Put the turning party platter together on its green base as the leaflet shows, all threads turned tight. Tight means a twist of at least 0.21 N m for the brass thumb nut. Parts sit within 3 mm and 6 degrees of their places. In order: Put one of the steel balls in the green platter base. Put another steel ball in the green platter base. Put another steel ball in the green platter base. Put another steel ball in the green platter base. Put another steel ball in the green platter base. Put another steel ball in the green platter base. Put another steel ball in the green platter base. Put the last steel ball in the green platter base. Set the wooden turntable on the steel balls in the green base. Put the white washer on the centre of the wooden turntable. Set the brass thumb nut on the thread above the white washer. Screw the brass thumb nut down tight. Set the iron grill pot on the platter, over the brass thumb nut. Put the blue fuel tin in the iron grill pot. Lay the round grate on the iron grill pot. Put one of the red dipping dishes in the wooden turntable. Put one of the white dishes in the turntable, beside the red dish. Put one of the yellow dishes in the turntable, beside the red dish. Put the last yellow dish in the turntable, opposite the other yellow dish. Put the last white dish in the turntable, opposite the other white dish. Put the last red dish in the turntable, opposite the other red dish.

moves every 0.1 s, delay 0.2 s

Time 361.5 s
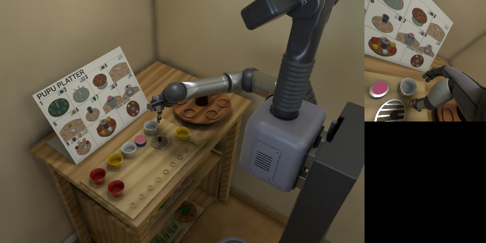C543 R470717486486599497464498593056t513505605i520574605m505574605r492534555e556679491

R470534476503497490500e461507469
R483531485
R493521493
R498512497
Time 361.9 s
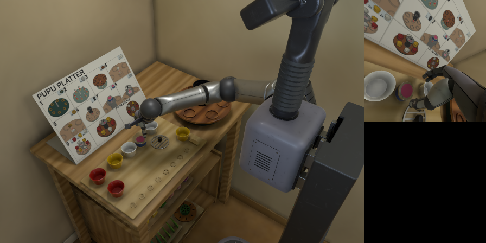C543 R459728477500600500461500592056t513505605i520574605m505574605r492534555e541681481

hold
hold
hold
hold
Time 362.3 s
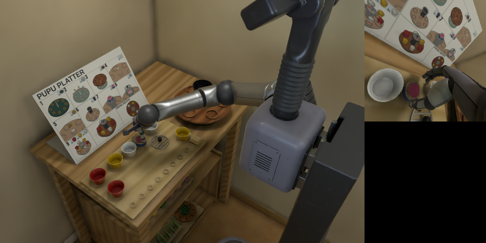C543 R459731477500600500461500592056t513505605i520574605m505574605r492534555e540682480

hold
hold
R501499499
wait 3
R501508499t500504500i500496500m500495500
R501515498
R501519498t500504500i500496500m500495500
R500516499t500504500i500496500m500495500
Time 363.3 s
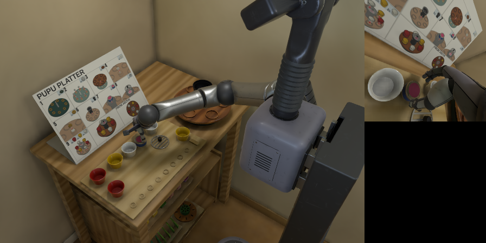C543 R459732477500600500461500592053t513506605i520572605m505572605r492534555e541683480

R500510499t500504500i500495500m500495500
Rt500504500i500495500m500495500
Rt500504500i500495500m500495500
Rt500501500i500499500m500499500
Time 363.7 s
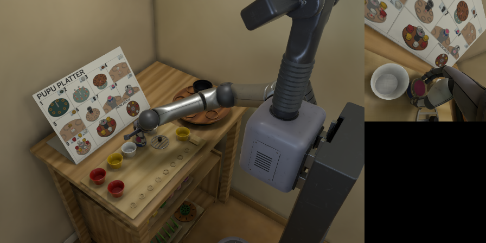C543 R459736477500600500461500592043t513511605i520567605m505566605r492534555e541684479

Rt500505499i500498499m500498499
Rt500510499i500496500m500496499r500500498
Rt500512498i499495499
Rm500495499r500500497
Rt501512498i499493499m500493498
Rr500500498
Rr500500498
hold
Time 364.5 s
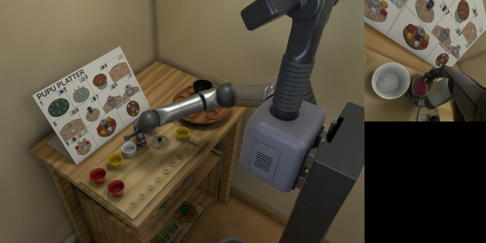C543 R459737476500600500461500592039t513512604i520565605m505563605r492534551e541684479

R500498499m500494499r500500498
R500488499
R501476500r500501498
R506459504500497500500e507487514
R513448510500495500500e515483522
R526448521500492500500e530482531
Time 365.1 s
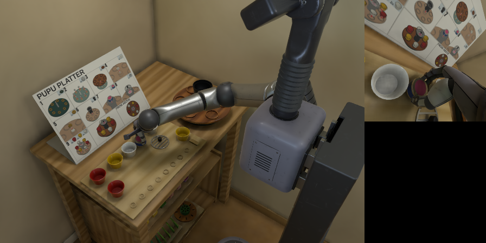C543 R459731477500600500460500592039t513512604i520565605m505563605r492535548e541682480

R538454531500490500500r500501499e545482537
R548463539500488500500e557483538
R553470543500487500500e565481536
R556474545500486500500e569481530
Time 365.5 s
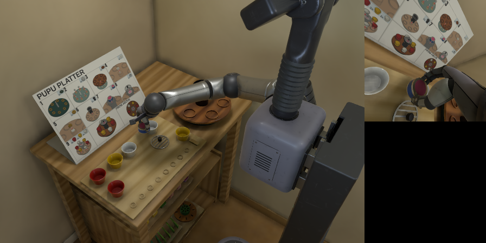C543 R467718483500600500453500588039t513512604i520565605m505563605r492535548e552677491

R557476545500486500500e572479524
R557476545500486500500
R557477545500486500500
R557477546500487499500
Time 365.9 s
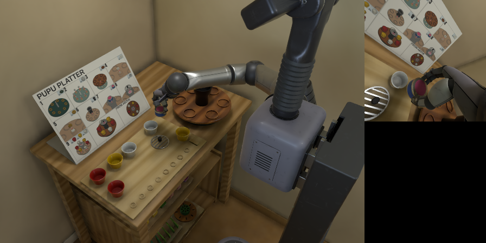C543 R486709499500600500439500579039t513512604i520565605m505563605r492536547e575671499

R556476546500487500500
R556476546500487500500
R556477546500488500500
R554482544501489500500
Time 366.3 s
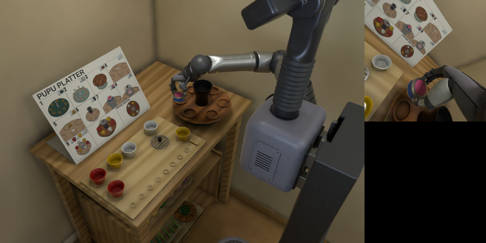C543 R502703512500600499430500571039t513512604i520565605m505563605r492536547e597661500

R550490541501490500500
R537503530
R524513519500496500500
R511514509
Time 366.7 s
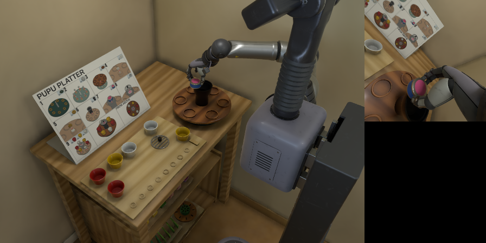C543 R518699525500600500422500562039t513512604i520565605m505563605r492536547e611653496

hold
hold
hold
hold
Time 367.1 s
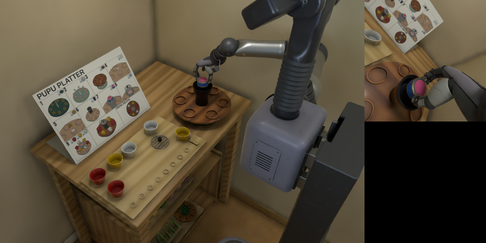C543 R522702529500600500420500560039t513512604i520565605m505563605r492536547e613653495

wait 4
R499500499
hold
hold
hold
R499500500
R499504500
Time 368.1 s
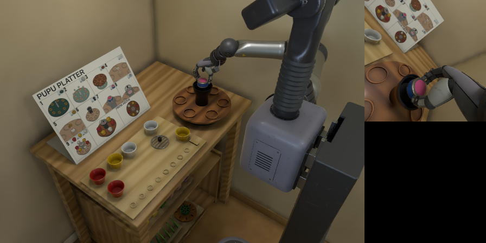C543 R522703529500600500420500560039t513512604i520565605m505563605r492536547e613653495

R499508500
R500511499
R500512499
R500512499
R499511499
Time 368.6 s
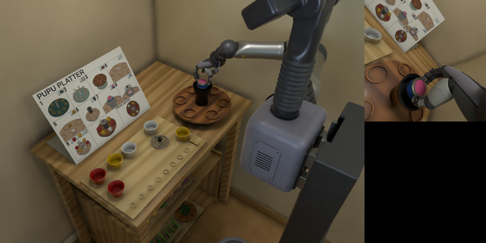C543 R522705529500600500420500560039t513512604i520565605m505563605r492536547e613654495

R499508499
hold
hold
hold
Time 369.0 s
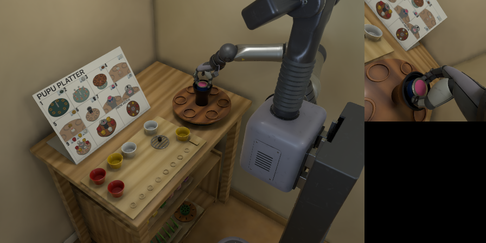C543 R522709529500600500420500560039t513512604i520565605m505563605r492536547e613654495

hold
Rt501506500i500497500m500497500
Rt501500500i500499500m500499500
Rt500498500i500501500m500501500
Rt500498500i500503500m500503500
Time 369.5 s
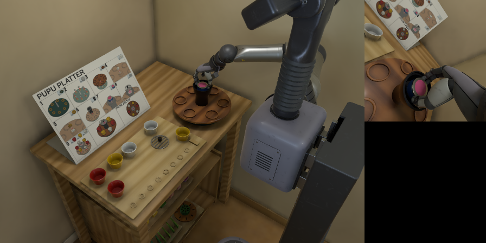C543 R522709529500600500420500560040t513512604i520565605m505564606r492536547e612654495

Rt499498500
Rm500503500
Rt499500500m500503500r500499504
hold
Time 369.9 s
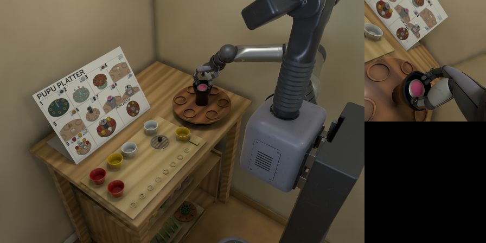C543 R522709529500600500420500560045t513509604i520568605m505566606r492536547e612654495

R500498499t500501500r500499504
R500494499r500499503
R499488499
R499482499r500500502
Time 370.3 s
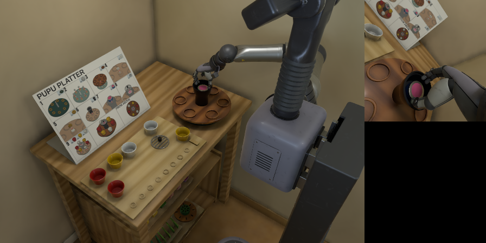C543 R522709529500600500420500560046t513509604i520568605m505568606r492534552e613654495

R500481499r500500502
R500486499
hold
Rr500500501
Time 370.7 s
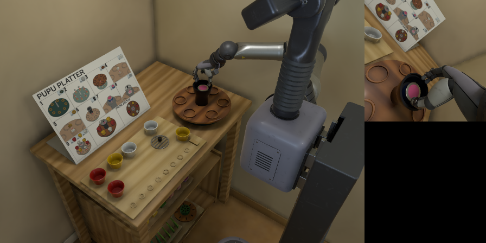C543 R522704529500600500420500560046t513510604i520568605m505569606r492534554e613653495

hold
hold
Ri500501500
Rt513507501i501509499m500504500r500500501
Rt535524495i501524495m500513501r500499513
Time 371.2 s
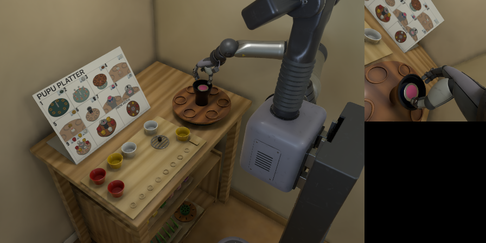C543 R522703529500600500420500560046t513510604i520568605m505569606r492534555e613653495

Rt545543482i502541485m500536497r497521540
Rt533557467i502541479m499548487r494564540
Rt499559461i501528482m499541483r494583516
Rt487540471r497566491
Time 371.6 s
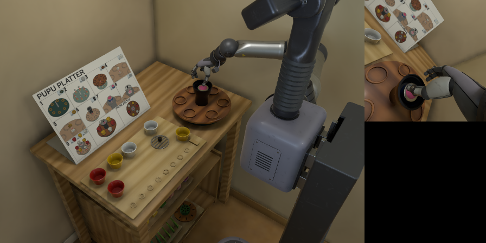C543 R522703529500600500420500560045t560547590i522607593m505602604r489552595e613653495

Rt488519486i500503497m499509492
Rt497503498i497491508m499499500
Rt499488508i492467522m499464516r500486509
Rt491476512i492440523m500425503r503442511
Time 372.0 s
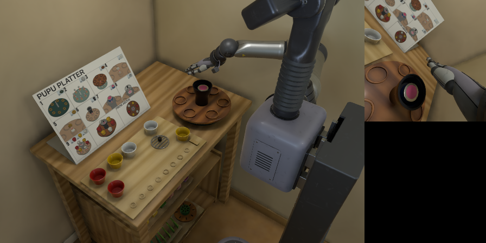C543 R522703529500600500420500560024t549585563i522619584m504625590r486616587e613653495

Rt480465507i495432512m502420472r505420483
Rt473464497i499454502m502448461r505436461
Rt480473495r503472459
Rt489485495
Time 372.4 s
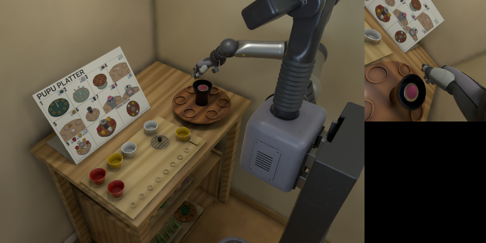C543 R522703529500600500420500560000t531554573i513549607m505539575r491538578e613653495

Rt494493499i500498500m500499495
Rt497497498i500496499m500500496r500500497
R502501502
R505503505
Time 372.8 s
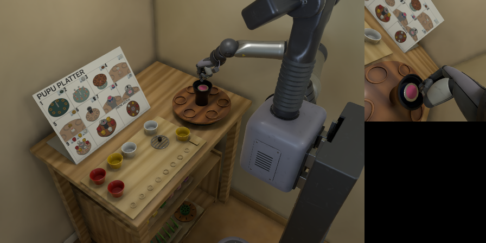C543 R522703529500600500420500560000t519539569i514544606m505536565r492534557e613653495

R509507508m500500499
R512510510
R512512510
R511513509
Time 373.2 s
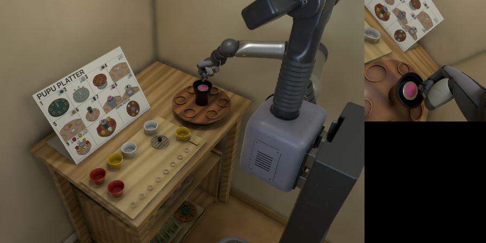C543 R524704531500600500420500560000t518537568i514541605m505536563r492534556e614653494

R508513507
R505512504
R502510502
R501508500
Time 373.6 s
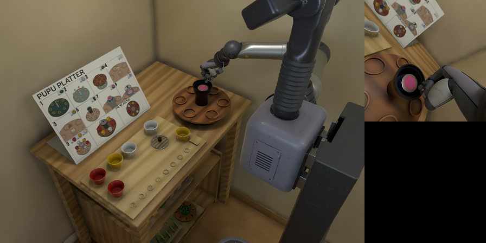C543 R527708534500600500420500560000t518537568i514541605m505536562r492534556e615653494

R500505500
R500504499
R499502499
R499501498
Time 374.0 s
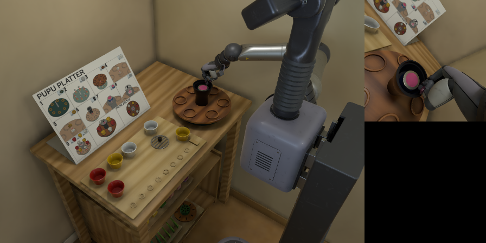C543 R528711534500600500420500560000t518537568i514540605m505536562r492534556e615653494

R498500497
R497500497
hold
hold
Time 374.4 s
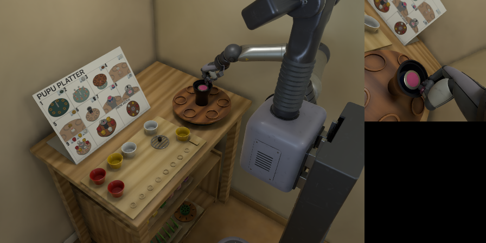C543 R527712534500600500420500560000t518537568i514540605m505536562r492534556e615653494

hold
hold
R498493498
R495486498
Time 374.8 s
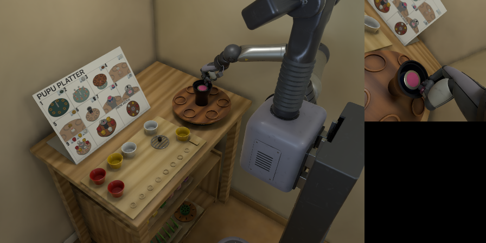C543 R527712534500600500420500560000t518537568i514540605m505536562r492534556e615653494

R487478498
R480475498
R475477497
R475482497
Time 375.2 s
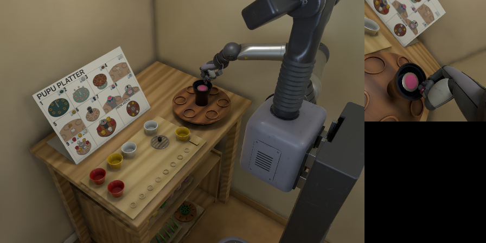C543 R524707533500600500420500560000t518537568i514540605m505536562r492534556e613653495

R482489497
R489493498
R496497499
hold
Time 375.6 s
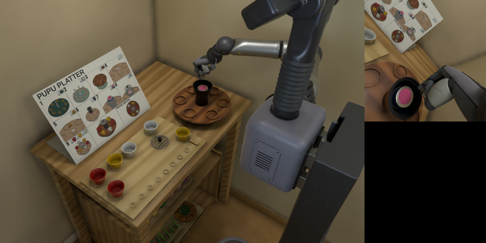C543 R518703533500600500420500560000t518537568i514540605m505536562r492534556e609655497

hold
hold
Rt499500506i499507502m500500503
Rt498493524i500523504m499504519
Rt496472536i502535502m499524537
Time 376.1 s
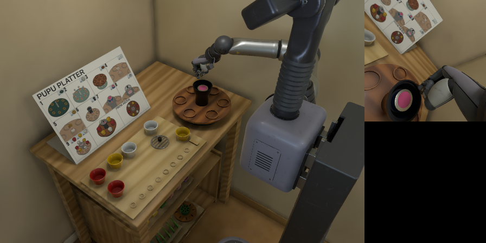C543 R518702533500600500420500560000t518537569i514542605m505536563r492534556e608655497

Rt496457529i504539498m500546538
Rt497460514i504525497m501544523
Rt498474501i502518496m501529507
Ri503510497m501516500
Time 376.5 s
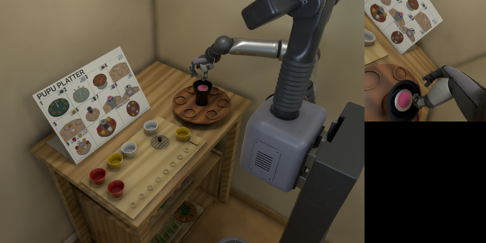C543 R518702533500600500420500560063t513501605i517579607m505574605r492534556e608655497

hold
hold
hold
R494498491500498500500t500509501i501496500m500494500
